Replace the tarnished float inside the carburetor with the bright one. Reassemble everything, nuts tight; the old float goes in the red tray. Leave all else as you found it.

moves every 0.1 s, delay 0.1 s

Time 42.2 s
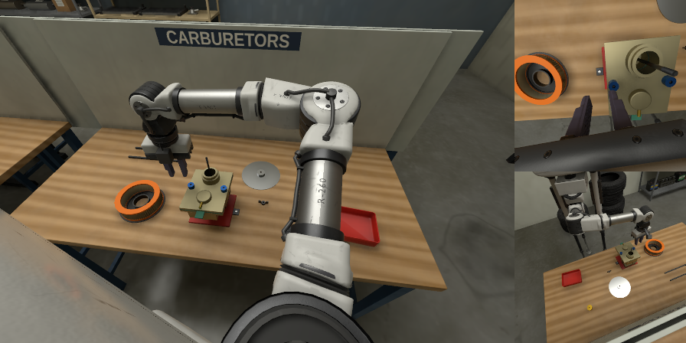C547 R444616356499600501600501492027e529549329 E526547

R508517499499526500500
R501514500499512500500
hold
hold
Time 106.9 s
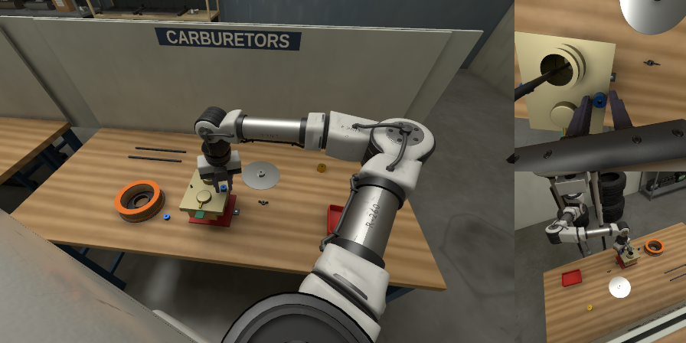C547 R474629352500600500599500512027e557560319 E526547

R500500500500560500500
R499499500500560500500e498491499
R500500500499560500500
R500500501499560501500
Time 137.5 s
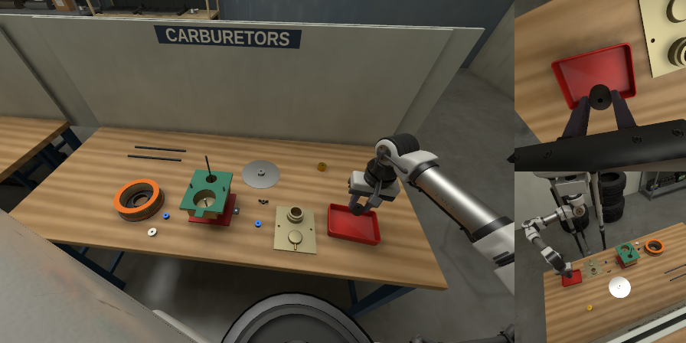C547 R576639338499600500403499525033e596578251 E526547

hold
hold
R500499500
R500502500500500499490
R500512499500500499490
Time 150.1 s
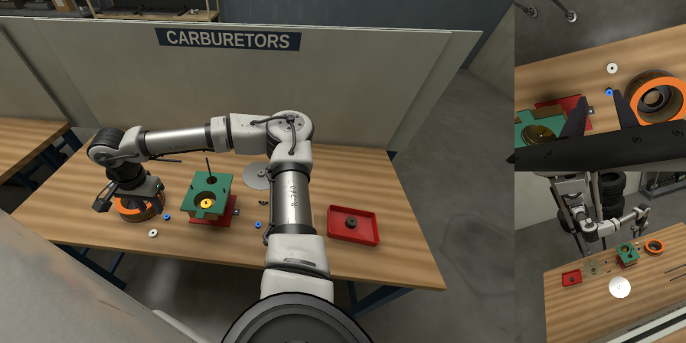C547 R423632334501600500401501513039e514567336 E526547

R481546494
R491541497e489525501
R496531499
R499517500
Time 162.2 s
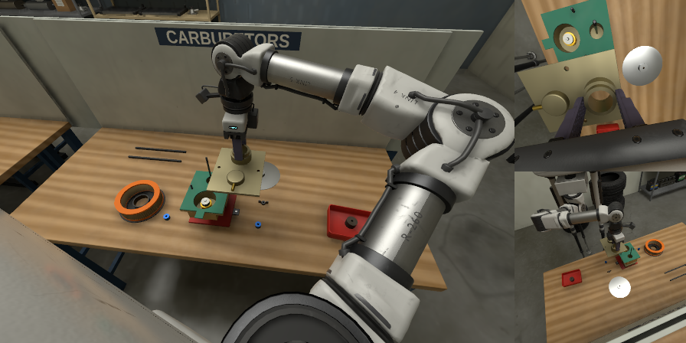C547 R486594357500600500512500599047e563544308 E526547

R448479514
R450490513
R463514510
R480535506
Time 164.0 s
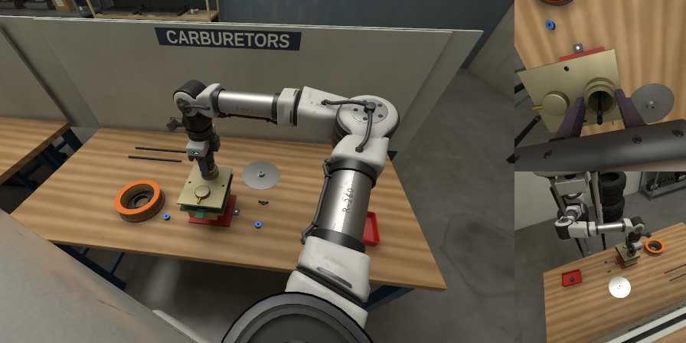C547 R462620364500600500512500599047e543554325 E526547

R500505500
R500507500
R500508500
R500507500
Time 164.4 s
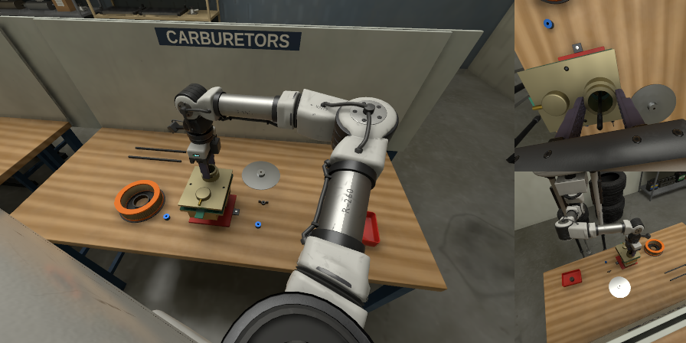C547 R463622364500600500512500599047e543555326 E526547

R500506500
R500504499499500500500
hold
hold
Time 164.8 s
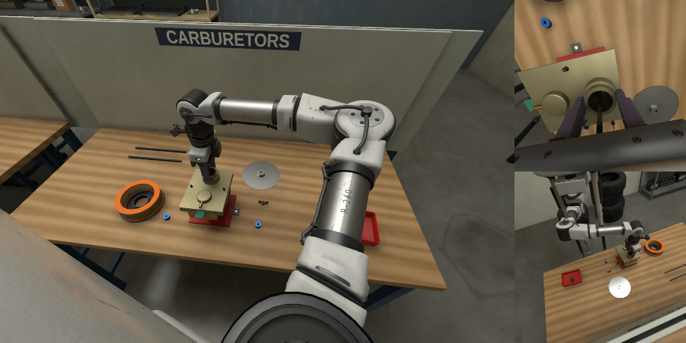C547 R463625364500600500512500599047e543556326 E526547

R500501500500500500511
hold
hold
hold
hold
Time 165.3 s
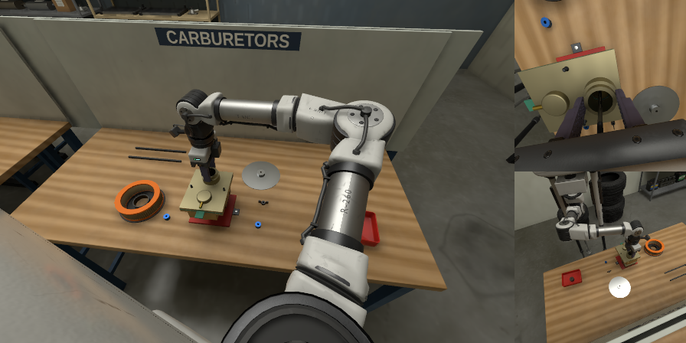C547 R462625364500600500512500599051e543556326 E526547

hold
R500498500
R500487500
R500476500500499500500
R500468499500493500500
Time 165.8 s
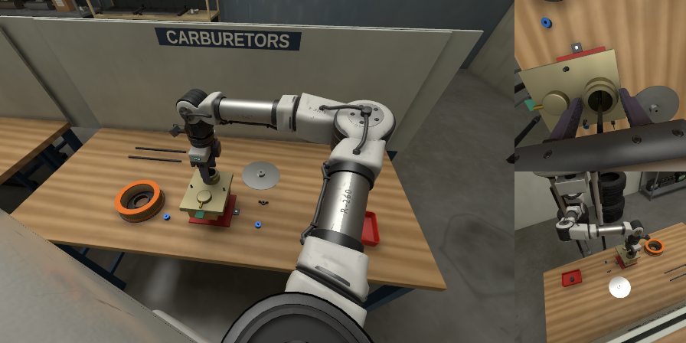C547 R463622364500600500512500599058e543554326 E526547

R501465499500486500500
R503462498500482500500
R507462495500481500474
R513466490500481500500
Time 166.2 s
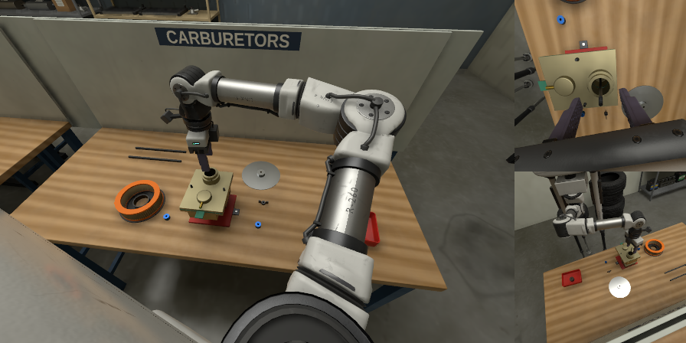C547 R463608364500600500493500600058e544549323 E526547

R520474486500480500500
R526489482500480500500
R530504479500480500500
R530516479500481500500
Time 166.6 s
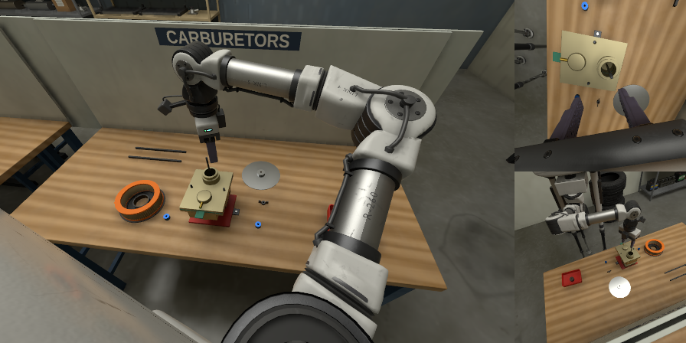C547 R472599357500600500465500594041e554548317 E526547

R528521481500481500500
R526525482499481499500
R526526482499481499500
R525528483500481499500
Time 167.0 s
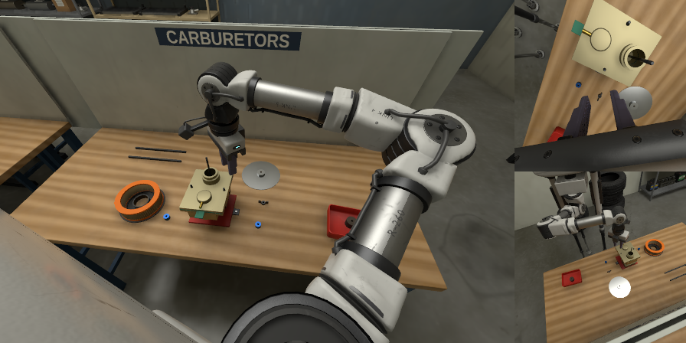C547 R482607350500600500444500583032e563554312 E526547

R523529484500480500500
R521531485500480500500
R520533487500481500500
R517535488500481500500
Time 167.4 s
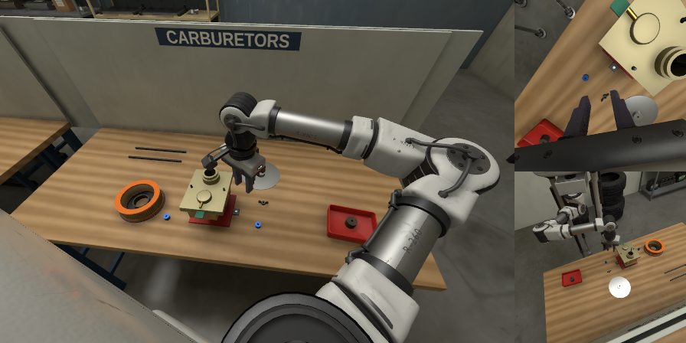C547 R492620343500600500421500561032e574564304 E526547

R515536490500481499500
R512538492500481499500
R510538494500481500500e509524491
R507539495500480500500
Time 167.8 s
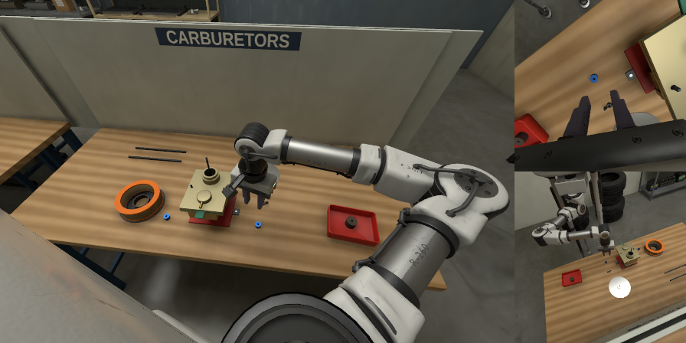C547 R498635339500600500407500538032e579573299 E526547

R505538497500481500500
R503533498500486500500
R502526500500491500500
R501515500
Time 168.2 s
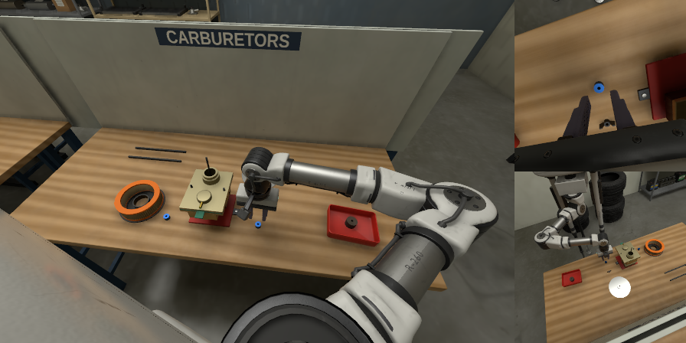C547 R499649337500600500401500515032e580580298 E526547

hold
hold
hold
R500508500
R500517500
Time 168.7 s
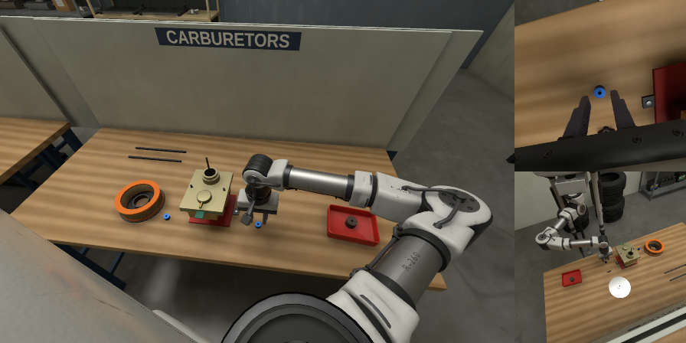C547 R500652337500600500401500513032e580581298 E526547

R500518500
R500514500
R500508500
R500505500
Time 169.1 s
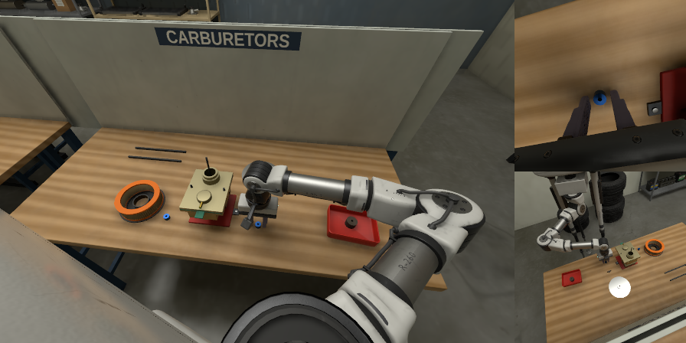C547 R500658337500600499401500513032e579583299 E526547

hold
hold
R500500500500500500469
hold
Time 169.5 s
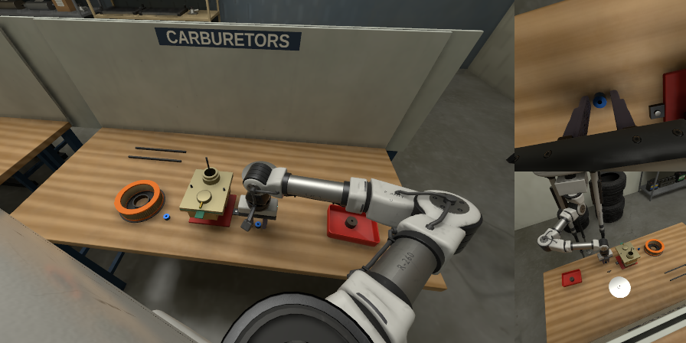C547 R499659337500600500401500513032e579584299 E526547

hold
hold
hold
hold
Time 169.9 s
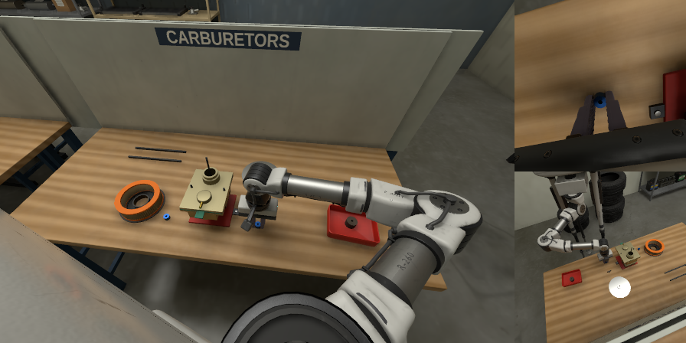C547 R500659337500600500401500513017e579584299 E526547

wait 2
R500487500500496500500
R499472500500492500500
R498458501501485500500e501478500
R496452502500479500500
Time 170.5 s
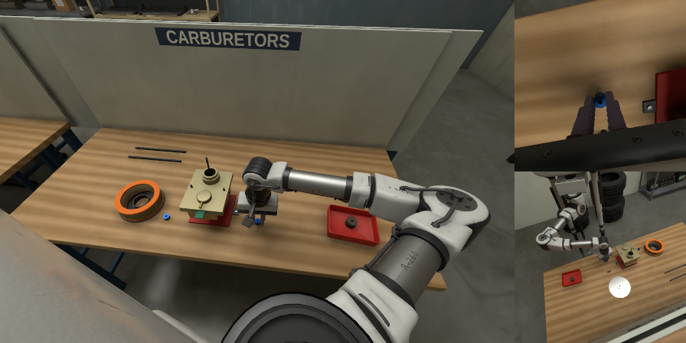C547 R499650337500600500400500502017e579579299 E526547

R491449504500476500500
R485450508500476500500
R478453511500476500500
R473457514500476500500
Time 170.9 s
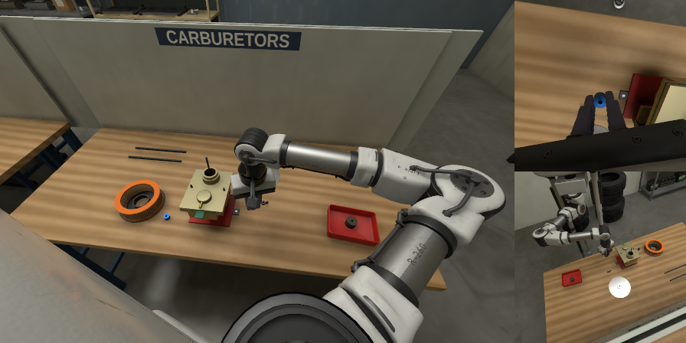C547 R495632340500600500404500473017e577570301 E526547

R468462517500476500500
R465466519500476500500
R463476520500476500500
R465488519500477500500
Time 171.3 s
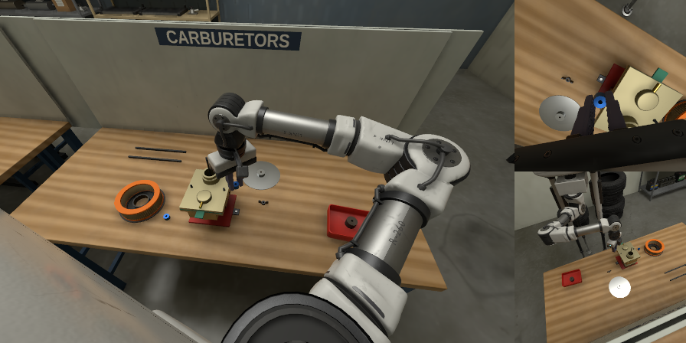C547 R480616348500600499421500439017e563562315 E526547

R476505514501482500500
R489516507501488500500
R498515502501494500500
hold
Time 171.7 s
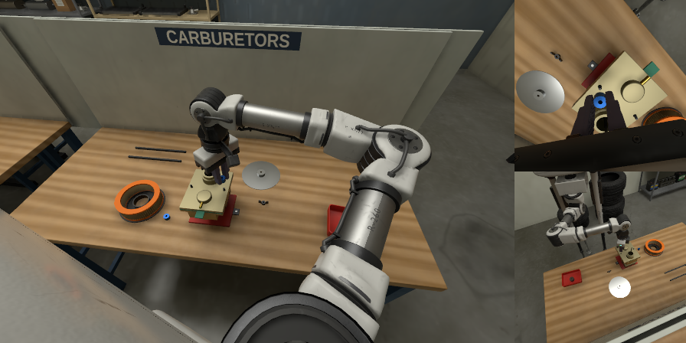C547 R474619352500600500434500425017e557565320 E526547

hold
hold
R500508500
R499516500
R499518500
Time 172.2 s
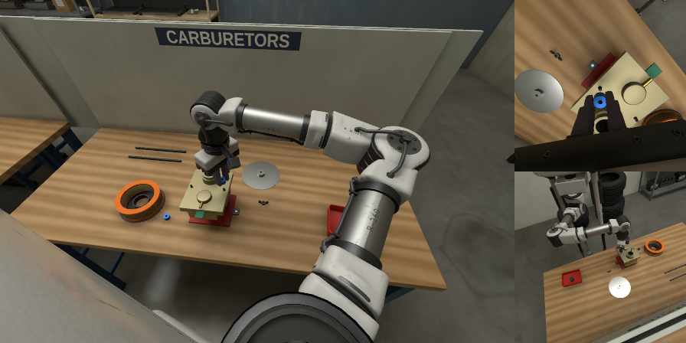C547 R474622352500600500434500425017e557566320 E526547

R500514501
R500510500
R500508500
R500507500
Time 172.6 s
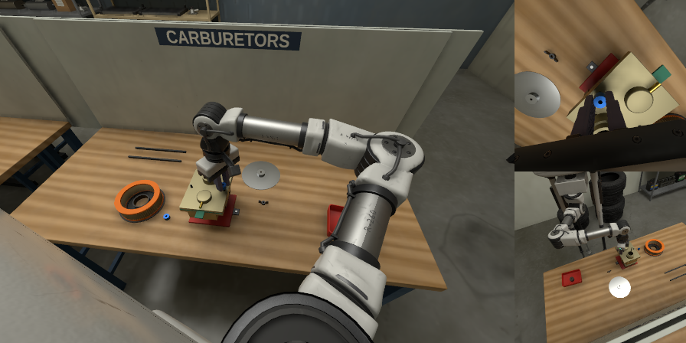C547 R474627352500600500434500425017e557569320 E526547

R500506500
hold
hold
R500503500500523501500
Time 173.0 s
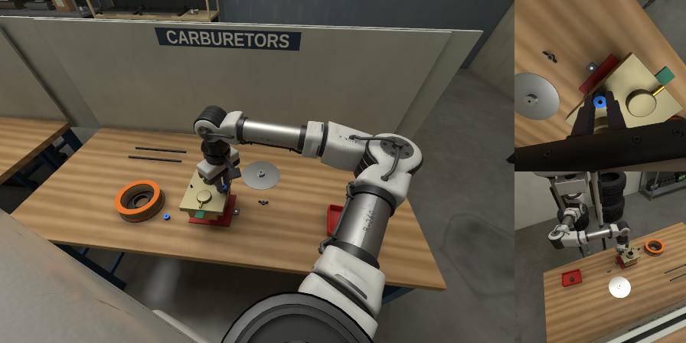C547 R474629352500600500434500425017e557569320 E526547

R500503500500546501500e502501499
R499503500499559501500
R499502500499560501500
R499502500499560501500
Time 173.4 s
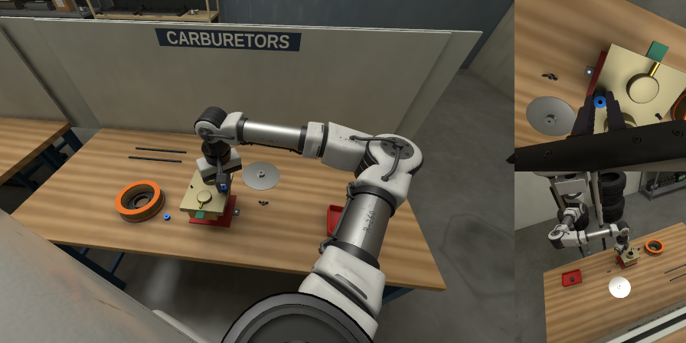C547 R474629352500600500406500466017e558569320 E526547

R499502500499560501500
R499502500499560501500
R499502500499561501500
R499502500499561501500
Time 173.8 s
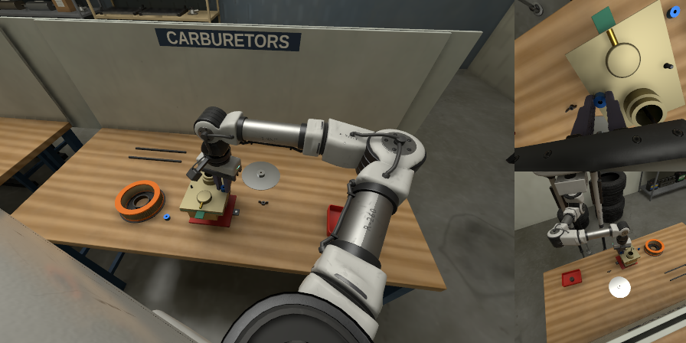C547 R474629352500600500417500555017e557566320 E526547

R499502500500560501500e500497499
R499502500500560501500
R499502500499561501500
R499502500499561501500
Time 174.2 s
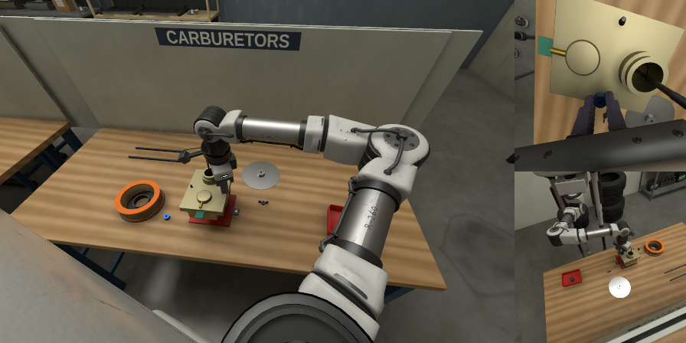C547 R474629352500600500486500599017e557562320 E526547

R499502500500560501500
R499502500500560501500
R499502500499560501500
R499502500499560501500
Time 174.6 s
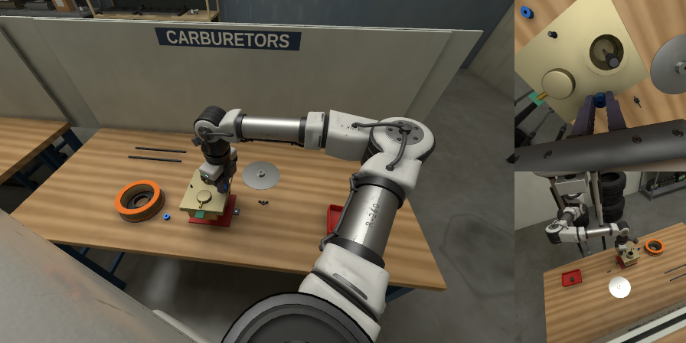C547 R474629352500600500564500577017e556558319 E526547

R499502500499561501500e499493499
R499502500499561501500
R499502500499560501500
R499502500499560501500
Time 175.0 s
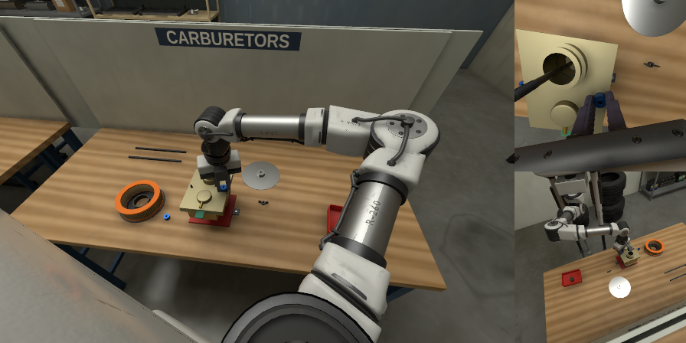C547 R474629352500600500599500514017e556556319 E526547

R499502500499560501500
R499501500499561501500
R499501500499561501500e495490499
R499501501500560501500
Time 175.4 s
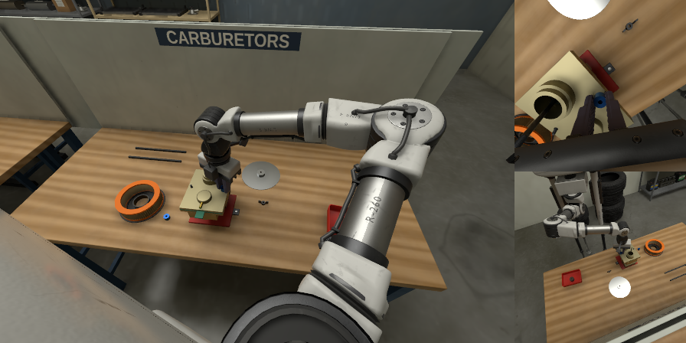C547 R474629352500600500577500436017e554550318 E526547

R499501501500556501510
R499501501499537501500
R499501501500516501500
hold
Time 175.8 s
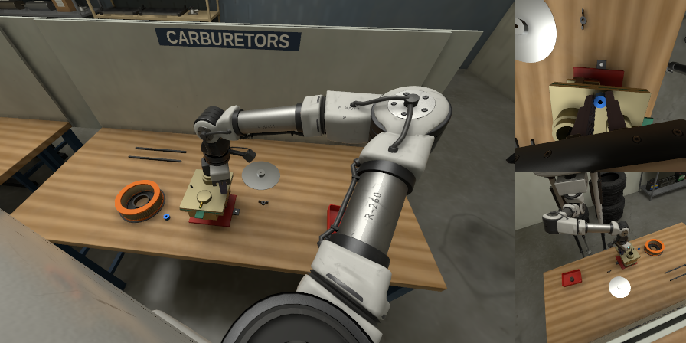C547 R474629352500600500515500401017e553546317 E526547

R499501500500496500500
R500500499500476500500
R500500500500455500500
R501500500500443500500
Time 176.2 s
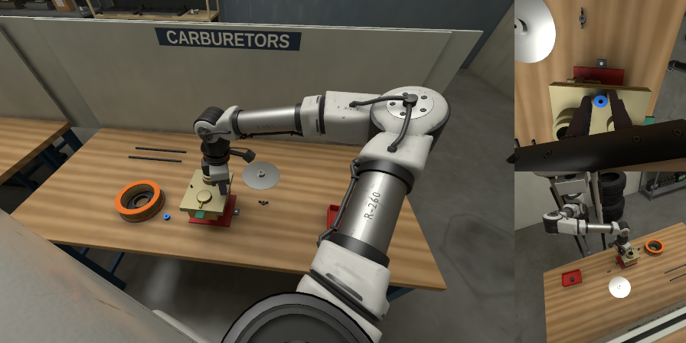C547 R474629352500600500533500406027e554548317 E526547

R500500500501441500500
R500500500501441500500
R500500500501440500500
R500500500501440499500
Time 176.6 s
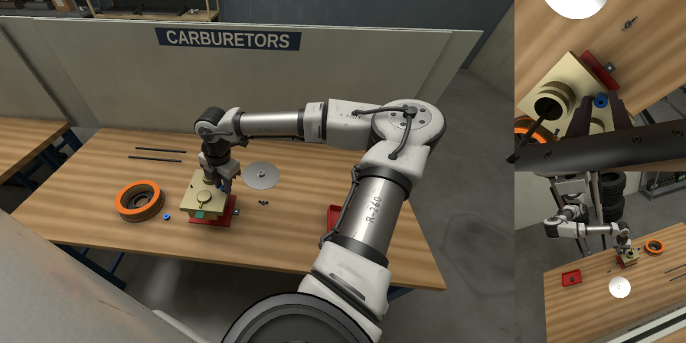C547 R474629352500600500587500451027e555552318 E526547

R500500500501440499500
R500500500500441500500
R500500500500441500500
R500501500500440500500
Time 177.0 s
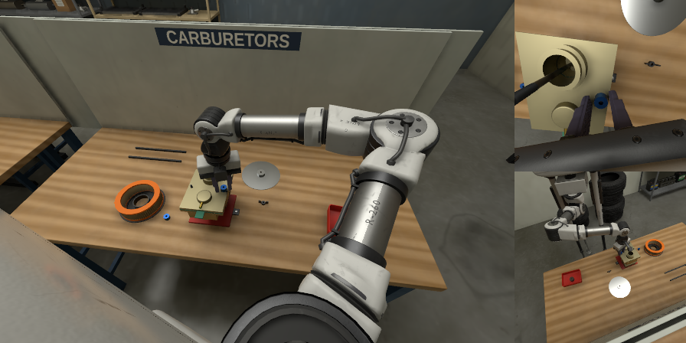C547 R474629352500600500591500541027e556558319 E526547

R500500500501440500500
R500500500501440500500
R500500500501440500500
R500500500500441500500
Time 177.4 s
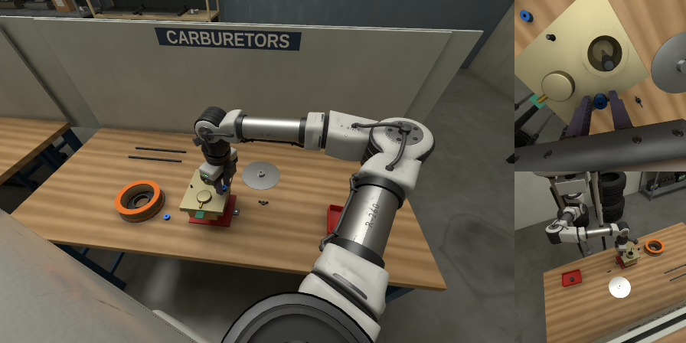C547 R474629352500600500540500592027e557561319 E526547

R500500500500441500500
R500500500501440500500
R500500500501440500500
R500501500501440499500
